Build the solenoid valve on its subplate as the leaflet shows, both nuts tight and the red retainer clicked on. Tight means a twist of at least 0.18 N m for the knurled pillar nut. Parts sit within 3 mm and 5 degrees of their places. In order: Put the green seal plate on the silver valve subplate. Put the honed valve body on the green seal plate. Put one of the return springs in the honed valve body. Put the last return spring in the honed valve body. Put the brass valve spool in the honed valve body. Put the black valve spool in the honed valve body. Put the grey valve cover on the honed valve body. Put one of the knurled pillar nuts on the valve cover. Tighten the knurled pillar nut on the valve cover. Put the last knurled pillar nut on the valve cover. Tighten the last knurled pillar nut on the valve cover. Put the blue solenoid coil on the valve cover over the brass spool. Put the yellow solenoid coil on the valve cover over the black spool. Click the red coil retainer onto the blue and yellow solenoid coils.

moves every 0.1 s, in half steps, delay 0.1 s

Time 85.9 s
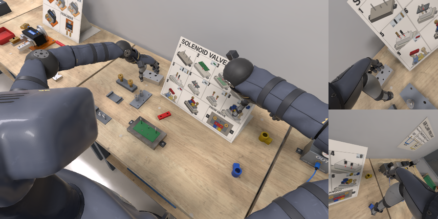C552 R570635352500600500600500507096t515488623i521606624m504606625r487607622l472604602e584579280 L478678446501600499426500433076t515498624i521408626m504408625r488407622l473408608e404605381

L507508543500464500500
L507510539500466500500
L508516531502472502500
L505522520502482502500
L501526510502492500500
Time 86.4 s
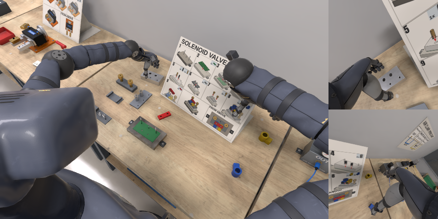C552 R570635352500600500600500507096t515488623i521606624m504606625r487607622l472604602e584579280 L480681456500600499448500415076t515498624i521408626m504408625r488407622l473408608e414606381

L500520504
L498510500
L500500498500500500500
hold
hold
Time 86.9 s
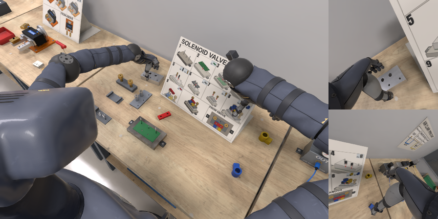C552 R569635353500600500600500507096t515488623i521606624m504606625r487607622l472604602e584579280 L480685457500600500451500413076t515498624i521408626m504408625r488407622l473408608e417609381

L500500500
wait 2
L500502500
L498518502
L498534502500498500500
L498536500
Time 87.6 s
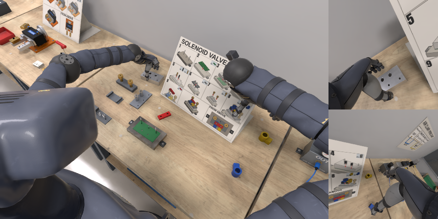C552 R570635352500600500600500507096t515488623i521606624m504606625r487607622l472604602e584579280 L480687457500600500451500413076t515498624i521408626m504408625r488407622l473408608e418610380

L498526500
L498514500
hold
hold
hold
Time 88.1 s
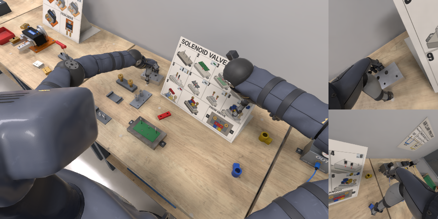C552 R570635352500600500600500507096t515488623i521606624m504606625r487607622l472604602e584579280 L479693458500600500452500412076t515498624i521408626m504408625r488407622l473408608e419615380

Lt500494500i500504500m500505500r500504500l500505501
hold
Lt500494500i500504500m500505500r500504500l500504500
Lt500495500i500504500m500505500r500505500l499500499
Lt500495500i500504500m500505500l499498499
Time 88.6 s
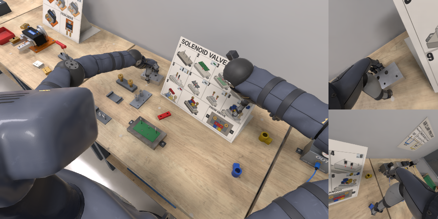C552 R570635352500600500600500507096t515488623i521606624m504606625r487607622l472604602e584579280 L479693458500600500452500412064t515492624i521412626m504414625r488412622l473417611e419615380

Lt500495500i500504500m500505500r499505500l499497498
Lt500496500i500504500m500505500r499505500l499496498
Lt500496500i500504500m500505500r500505500l499496498
Lt500501500i500505500m499500500r500505500l499492498
Li500505500r500501500
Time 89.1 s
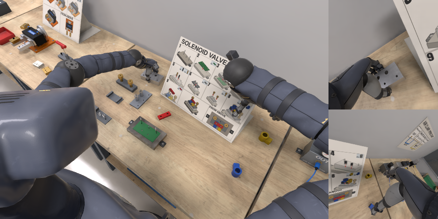C552 R570635352500600500600500507096t515488623i521606624m504606625r487607622l472604602e584579280 L479693458500600500452500412053t515487624i521419626m504420626r487419622l473417611e419615380

Lt500499500i500500499m500501500
Lt500487499i500504499m501504499r500501500
Lt501476497i500510499m501507499r500503499
Lt502470494i500514498m500509498r500504499l500501500
Li499514498r501505499
L500490500500502500500t502471493i499516498m500510498l500501500
